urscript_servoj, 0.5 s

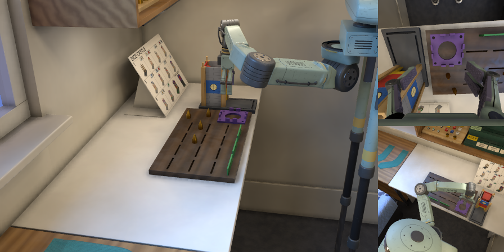R joints -45 101 76 116 74 97 110, 632 -106 143, 0 0 -100, 6 100 0, 104. Torso joints 619. Base. Camera 410 1566 770, 21 -88 -43, -98 -22 -3
servoj([-0.7906, 1.7606, 1.3301, 2.0313, 1.2910, 1.6951, 1.9228])
rq_move(34)
set_torso([0.619])
set_base([0.000, 0.000, 0.0000])

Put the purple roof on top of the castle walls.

servoj([-0.8834, 1.6549, 1.4904, 2.1800, 1.4561, 1.5868, 1.8681])
rq_move(1)
